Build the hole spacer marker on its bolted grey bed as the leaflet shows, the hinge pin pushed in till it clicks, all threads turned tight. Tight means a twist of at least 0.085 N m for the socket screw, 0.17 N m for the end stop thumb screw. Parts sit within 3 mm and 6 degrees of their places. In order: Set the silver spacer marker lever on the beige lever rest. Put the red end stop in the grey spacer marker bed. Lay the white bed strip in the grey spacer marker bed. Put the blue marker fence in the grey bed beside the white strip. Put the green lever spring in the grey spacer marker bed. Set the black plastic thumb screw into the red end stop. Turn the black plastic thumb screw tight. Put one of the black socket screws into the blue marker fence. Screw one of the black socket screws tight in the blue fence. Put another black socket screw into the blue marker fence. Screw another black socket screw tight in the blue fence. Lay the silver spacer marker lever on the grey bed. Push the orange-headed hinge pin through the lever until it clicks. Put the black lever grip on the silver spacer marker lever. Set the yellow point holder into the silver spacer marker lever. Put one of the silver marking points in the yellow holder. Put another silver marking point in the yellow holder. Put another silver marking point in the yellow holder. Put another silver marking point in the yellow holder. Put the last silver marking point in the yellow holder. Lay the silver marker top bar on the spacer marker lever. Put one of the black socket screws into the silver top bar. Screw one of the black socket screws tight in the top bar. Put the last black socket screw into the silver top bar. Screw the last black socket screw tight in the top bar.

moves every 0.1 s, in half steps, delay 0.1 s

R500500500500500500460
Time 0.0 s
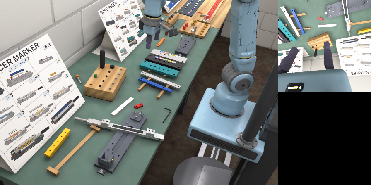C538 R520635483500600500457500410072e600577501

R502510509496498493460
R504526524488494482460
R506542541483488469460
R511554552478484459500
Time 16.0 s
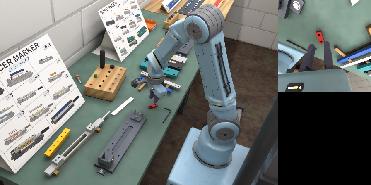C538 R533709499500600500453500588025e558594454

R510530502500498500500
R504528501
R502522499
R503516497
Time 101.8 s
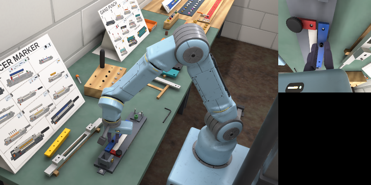C538 R490712434499600500400499497017e545601430

R502500492500386500500
R504500493500386500500
R505500495500386500500
R507500496500386500500
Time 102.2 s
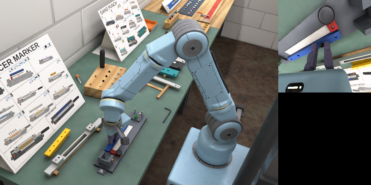C538 R491712432499600500437500422017e545600437

R507500498500386500500
R509498498500388500500
R508500500500388500500
R508500502500388500500
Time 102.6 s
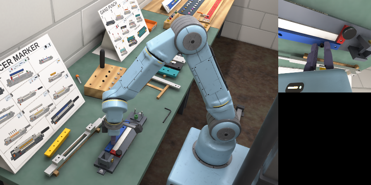C538 R493712432500600500518500402017e545600444

R507500506500384500500
R505500505500388500500
R505500505500388500500
R504500507500386500500
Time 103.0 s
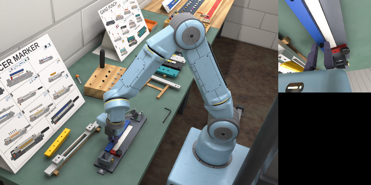C538 R494712433500600500586500450017e545600451

R502500509500386500500
R500502508500388500500
R498500508500386500500
R496500507500386500500
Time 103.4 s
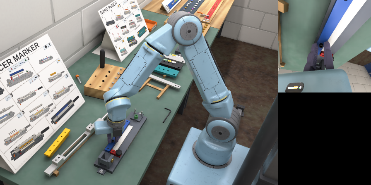C538 R494712434500600500594500533017e545602459

R494500507498388500500
R495502505499388498500
R493500504500390500500
R494500500500398500500
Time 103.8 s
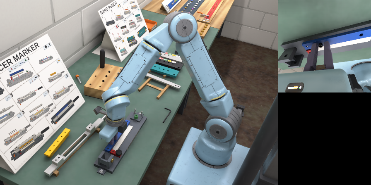C538 R493712436500600500537500593017e543605468

R494500499500408500500
R495500497500428500500
R499500498500464500500
R500500498500492500500
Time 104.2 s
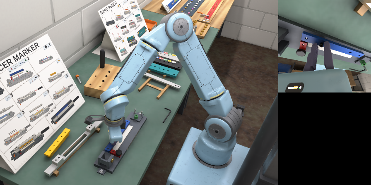C538 R492712435500600500478500597017e541609475

hold
R500500500
R500500502500500500483
hold
hold
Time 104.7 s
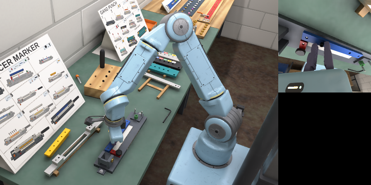C538 R492712435500600500476500597016e541609475

hold
hold
hold
R499500504500514500500
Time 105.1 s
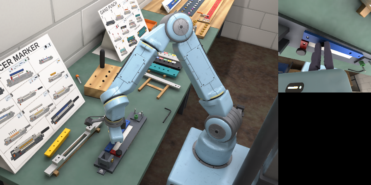C538 R492712435500600500476500597009e541609475

R501500502500544500500e504496493
R501500502502574500500
R504500501502596500500
R504500501500606500500
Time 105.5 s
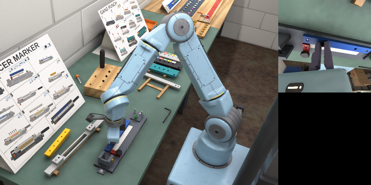C538 R492712435500600500506500600009e542608473

R504500501500612500500
R502500500500616500500
R502500500502614500500
R502500500502614499500
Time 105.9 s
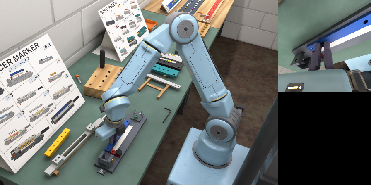C538 R493712434500600499577501563009e543604465

R502500500500618498500
R500500500500616500500
R500500500502616500500
R500500500502616499500
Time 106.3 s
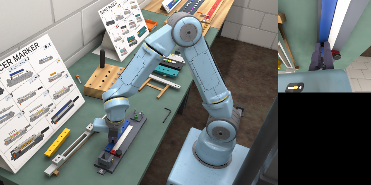C538 R493712433499600499599501483009e545602457

R500500500500614498500
R500500502500616498500
R500500502500614498500
R500500502500616498500
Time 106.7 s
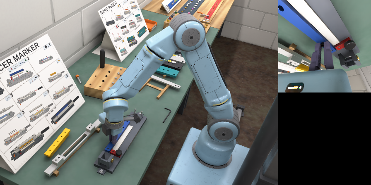C538 R492712432499600499551500414009e545600449

R500500502500616498500
R499500504500616498500
R499500504500618498500
R499500504500616498500
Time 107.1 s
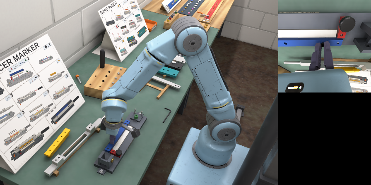C538 R491712432499600500469499405009e546600441

R501500504500616498500
R501498504498618500500
R501498504498616500500
R501498504500614500500
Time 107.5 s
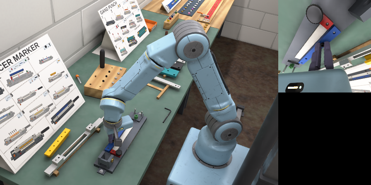C538 R491712433499600500407499463009e546600434

R503498505500616500500
R503500505498614500500
R503500505498614500500
R503500503500616500500
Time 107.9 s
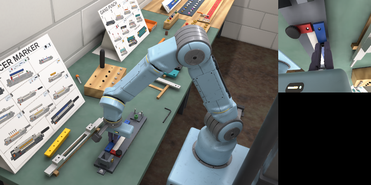C538 R491712434499600500411499545009e546601427

R503500503500614500500
R503500503500610500500
R503498503500596500500
R501498502500574500500
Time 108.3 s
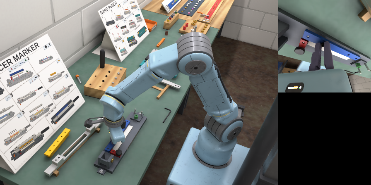C538 R492712434500600500477500597009e547603418

R501498502500540500500
hold
hold
R499498504502500500510
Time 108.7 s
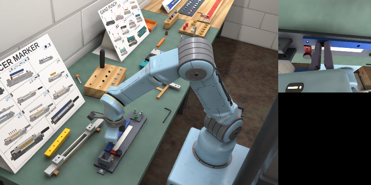C538 R492712434499600500511500599009e547604415

R499498504502500500508
R500500500500498500500
hold
hold
